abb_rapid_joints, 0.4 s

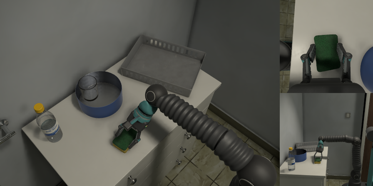R joints -1 -1 95 36 79 77, 507 138 833, 12 57 -81, 97 9 21, 57. Torso joints 132. Camera 157 412 1720, 42 -43 -80, -71 -71 0
MoveAbsJ [-0.6,-1.0,95.1,35.7,79.2,77.2], vmax, fine, tool0;
g_MoveTo 57.0;
Set_torso [132.3];

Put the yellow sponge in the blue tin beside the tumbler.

MoveAbsJ [-0.7,-1.1,95.0,35.6,79.2,77.8], vmax, fine, tool0;
g_MoveTo 48.0;
